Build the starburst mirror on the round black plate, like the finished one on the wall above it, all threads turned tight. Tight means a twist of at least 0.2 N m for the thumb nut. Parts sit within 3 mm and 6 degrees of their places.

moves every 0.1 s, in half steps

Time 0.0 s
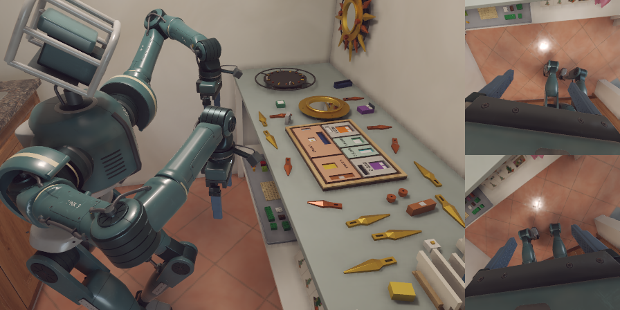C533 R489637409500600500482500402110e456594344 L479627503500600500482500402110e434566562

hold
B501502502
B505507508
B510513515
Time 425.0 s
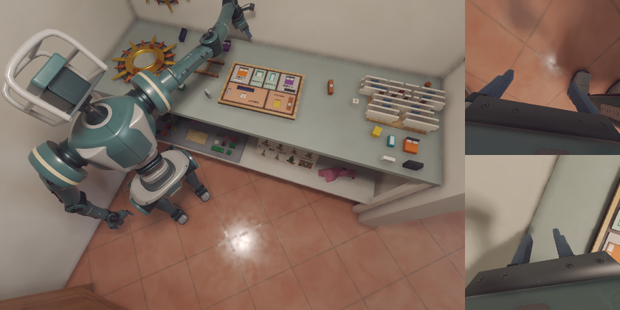C566 R515723537545588513527501404042e470672458 L302878304500600500569500572110e307749307

hold
hold
hold
B499500500
B496498500
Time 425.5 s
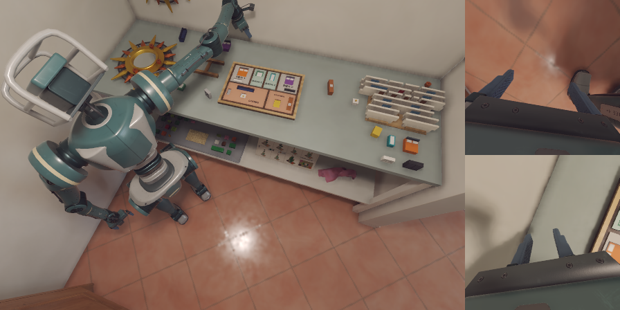C566 R515723537545588513527501404042e470672458 L302879304500600500569500572110e307749307

B492496500
B487494500
B482492500
B477490500
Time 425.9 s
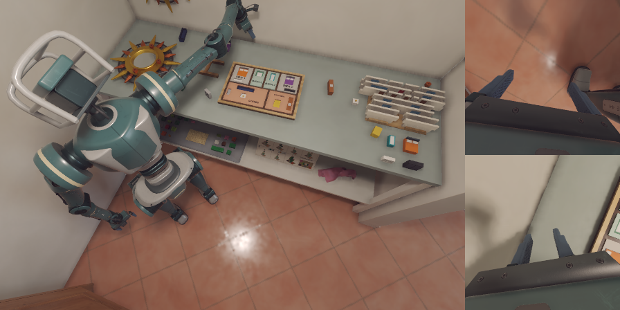C566 R521723535545588513527501404042e475672456 L308879302500600500569500572110e312749305

B473488500
B469486500
B465485500
B461483500
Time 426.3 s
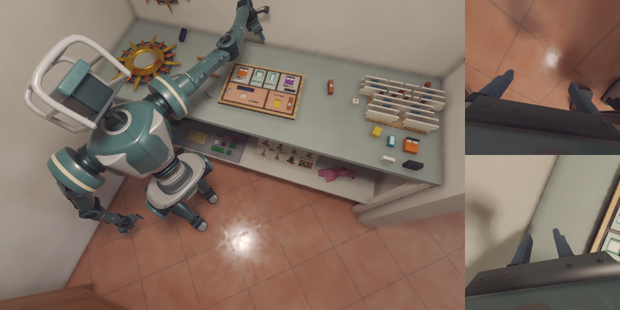C566 R535723530545588513527501404042e488672451 L322878296500600500569500572110e325749300

B458481500
B454479500
B451478500
B447477500
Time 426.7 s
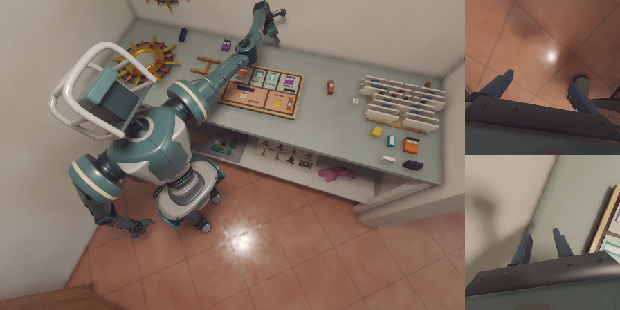C566 R555723523545588513527501404042e508672444 L343879289500600500569500572110e345749293

B444475500
B441474500
B439473500
B437472500
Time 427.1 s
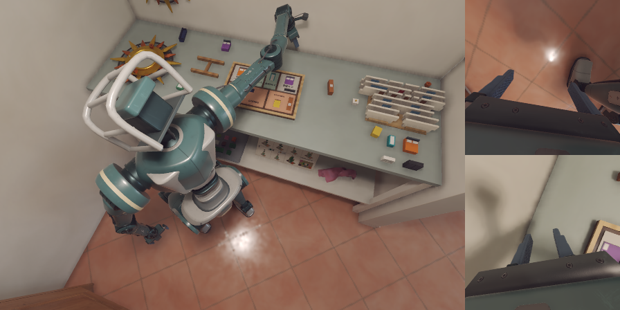C566 R581723513545588513527501404042e533672435 L368879280500600500569500572110e370749284

B435471500
B433470500
B431469500
B430469500
